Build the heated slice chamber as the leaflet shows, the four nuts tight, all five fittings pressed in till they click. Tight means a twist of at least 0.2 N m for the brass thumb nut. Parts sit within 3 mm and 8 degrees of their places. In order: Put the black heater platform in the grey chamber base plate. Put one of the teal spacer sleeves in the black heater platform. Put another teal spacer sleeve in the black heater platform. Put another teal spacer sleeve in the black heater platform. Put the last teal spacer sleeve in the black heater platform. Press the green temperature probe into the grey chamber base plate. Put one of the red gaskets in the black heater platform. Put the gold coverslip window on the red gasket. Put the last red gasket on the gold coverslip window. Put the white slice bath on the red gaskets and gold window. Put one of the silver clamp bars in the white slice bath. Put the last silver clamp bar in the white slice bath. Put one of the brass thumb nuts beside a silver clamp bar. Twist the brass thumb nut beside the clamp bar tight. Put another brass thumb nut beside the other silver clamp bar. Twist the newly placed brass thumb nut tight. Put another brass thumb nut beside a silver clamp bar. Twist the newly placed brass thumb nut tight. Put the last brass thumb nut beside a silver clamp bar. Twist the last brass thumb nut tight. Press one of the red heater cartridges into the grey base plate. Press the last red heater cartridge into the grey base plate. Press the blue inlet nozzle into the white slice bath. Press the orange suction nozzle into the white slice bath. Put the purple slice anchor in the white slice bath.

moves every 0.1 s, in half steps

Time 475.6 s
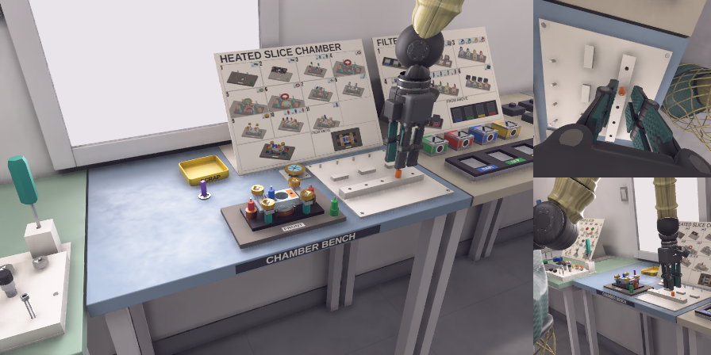C529 R570596440500600500530500405024e603424419

R498530499
R497530500
R497520500
R501510498
hold
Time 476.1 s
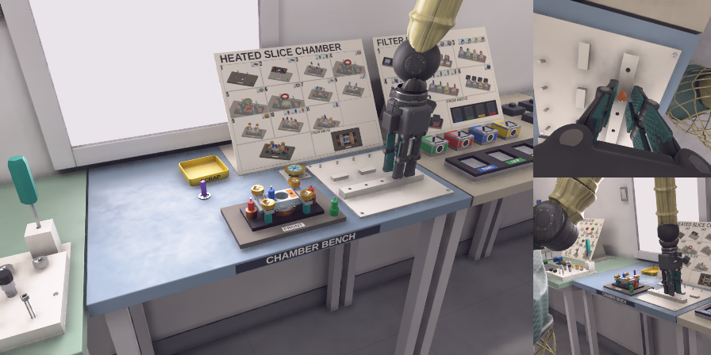C529 R569602440500600500530500405024e596428422

hold
R500498500502500501476
hold
hold
R500500497
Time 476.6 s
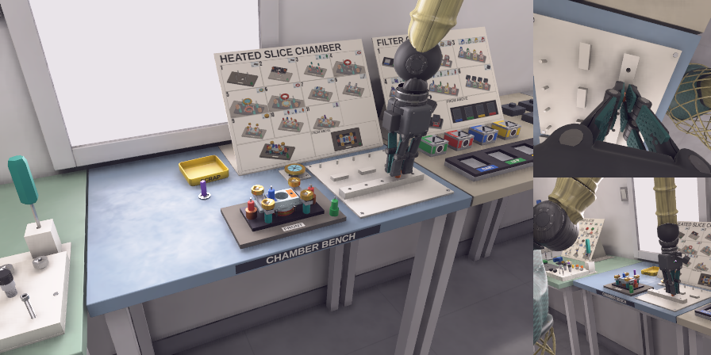C529 R569602440499600501530501405006e596428422

hold
hold
R500486500
R498470499
R489458494
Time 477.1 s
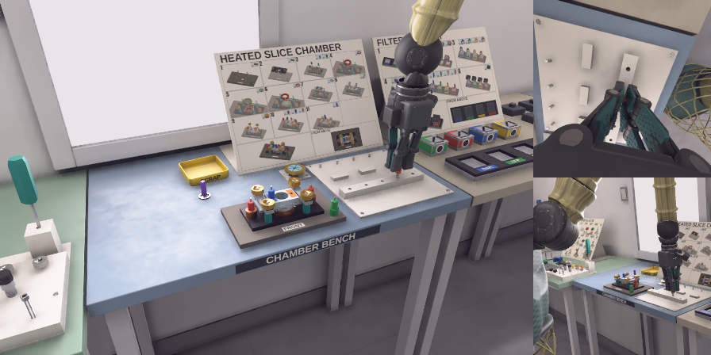C529 R569599440499600501530501405006e599426420

R476458489
R450464479500498497500
R429472470498496499500
R414480463
R410484459500498500500
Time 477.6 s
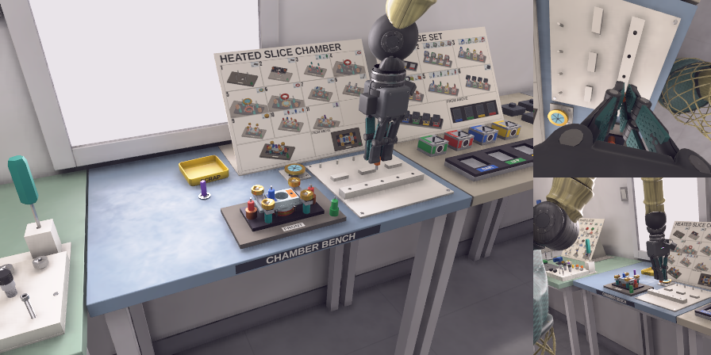C529 R553590433500600501532500405006e594421413

R407484457500498500500e444496481
R402484456499496502500
R404484457
R405486459499498502500
R404486457499498502500
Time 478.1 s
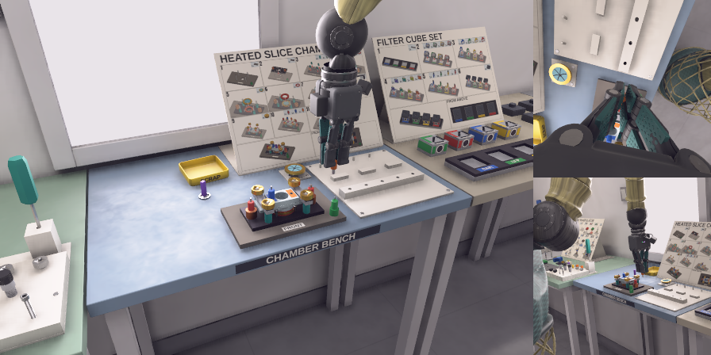C529 R530587423501600501534500406006e578420407

R405486459499498502500
R414492463499498502500
R428502469499498502500
R450516479
R473526489500498503500
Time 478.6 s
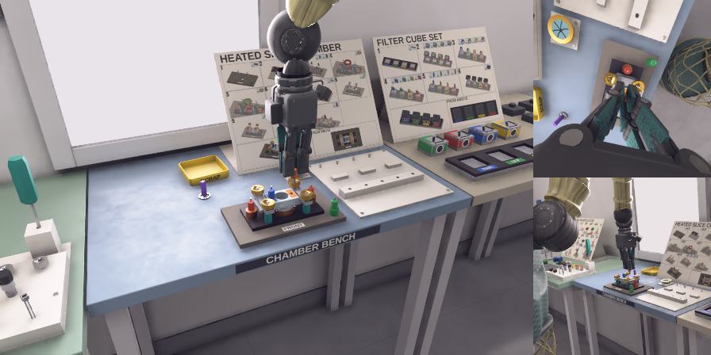C529 R508587413501600500536500407006e564422403

R491524495
R498516499
R501508498
hold
hold
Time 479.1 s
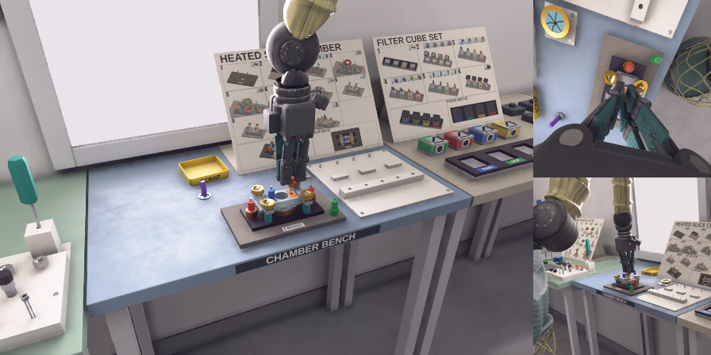C529 R508590413500600500537501407006e560424403

hold
R500502500498500499500
R500506500
R502508501
R501510498
R500512497
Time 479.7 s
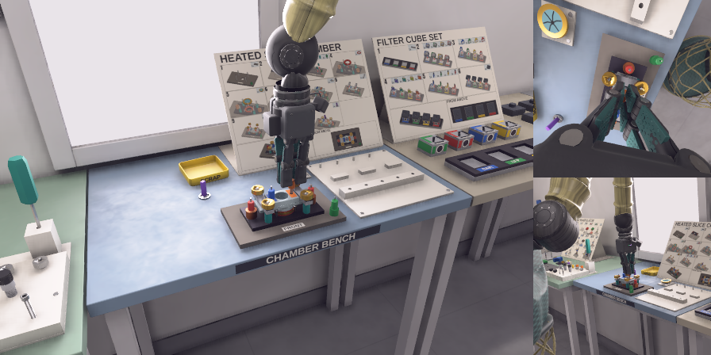C529 R508592413500600500537500407006e559425404

R500514500
hold
R500502500
hold
hold
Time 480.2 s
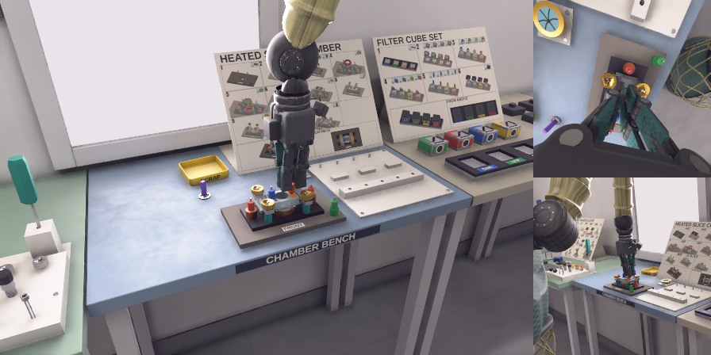C529 R508594413500600500537500407006e558427404

R498508499
R500514500
R500514500
R500516500
hold
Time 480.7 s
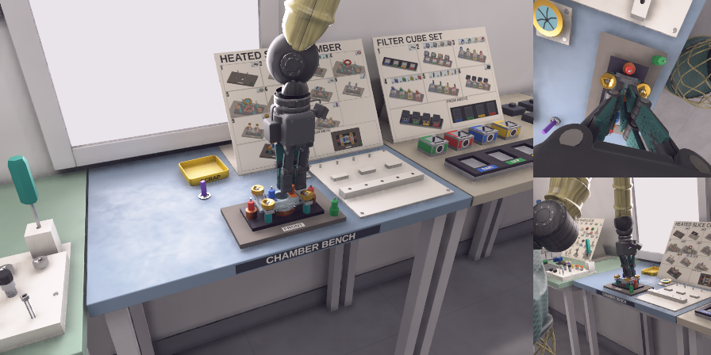C529 R508595413500600500537500407006e556427404

hold
R500504500
R500496500
R501494498
hold
